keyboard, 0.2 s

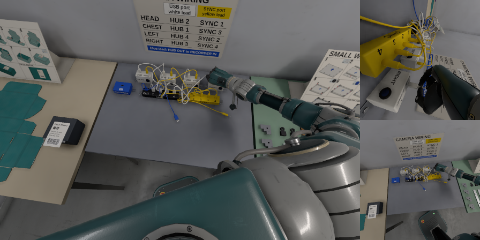R 179 649 559, 5 49 87, -99 -7 10, 0, tips 16 38 105, 20 53 107, 7 45 63, -10 42 56, -22 41 51. Base. Head -18 65. Camera 742, 0 91 42, 100 0 0

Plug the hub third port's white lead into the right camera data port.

> f3 s1
